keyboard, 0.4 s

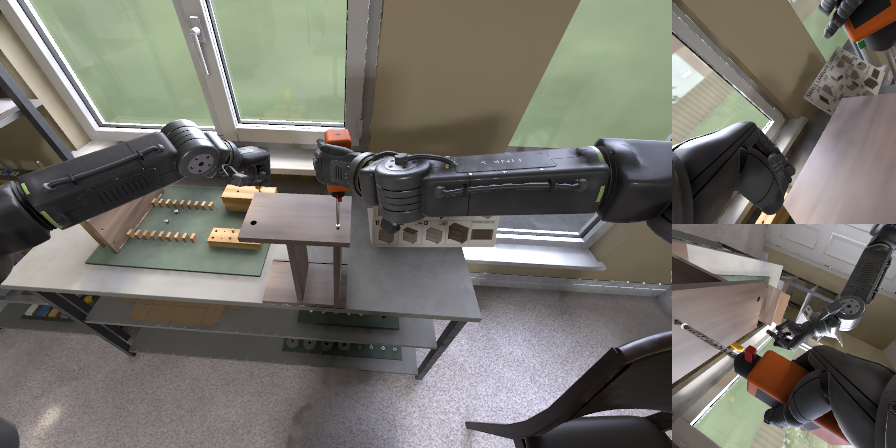R 3 311 447, 8 34 94, -100 5 6, 28, tips 12 16 106, 20 66 109, 4 48 100, -10 47 98, -28 70 93. L -157 403 500, 10 98 17, -48 20 -85, 0, tips 18 -37 68, 15 -39 104, 5 -37 62, -8 -34 56, -19 -32 51. Base. Head 4 47. Camera 1510, 0 73 68, 100 0 0

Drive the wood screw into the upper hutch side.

R> a1 f2 s1 x15
